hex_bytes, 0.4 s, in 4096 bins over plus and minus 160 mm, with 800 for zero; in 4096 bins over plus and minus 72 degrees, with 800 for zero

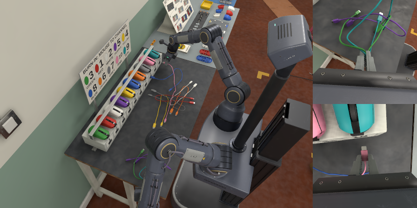R 97 1133 1251, -20 97 10, 43 0 90, 15. L -18 1137 390, 1 68 73, 100 0 -2, 3. Base. Camera 1187, 2 79 61, 100 -2 0

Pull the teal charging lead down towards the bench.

81D80C8388057FE7E6FFF800800800800800800FFF800800800
